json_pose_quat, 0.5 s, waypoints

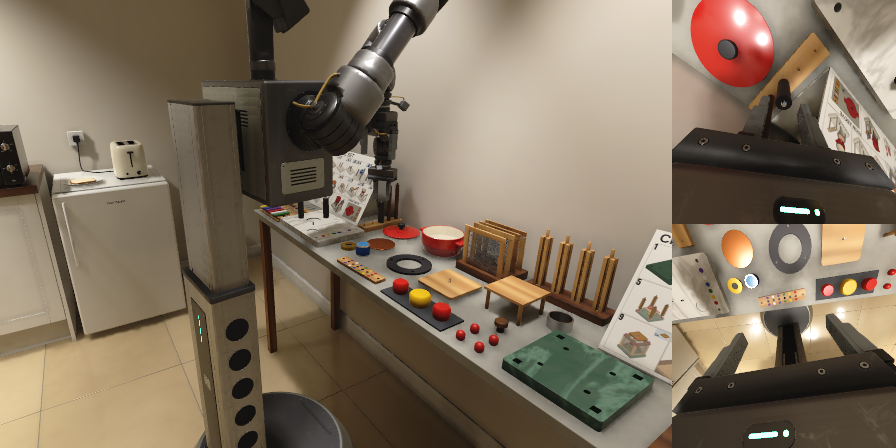R 381 -61 382, 0 0 -100, 0 -100 0, 110. L 682 228 131, 0 0 -100, -42 91 0, 40. Base. Camera -449 -950 587, 57 75 -33, 80 -61 0
{"right": {"position": [0.381, -0.061, 0.382], "rotation": [0.000, -1.000, 0.000, 0.000], "gripper": 0.110}, "left": {"position": [0.682, 0.228, 0.131], "rotation": [0.000, 0.214, -0.977, -0.002], "gripper": 0.040}, "base": [0.000, 0.000, 0.000]}

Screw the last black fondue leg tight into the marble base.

{"right": {"position": [0.382, -0.061, 0.382]}, "left": {"position": [0.684, 0.228, 0.096], "rotation": [0.002, 0.216, -0.976, -0.001]}}
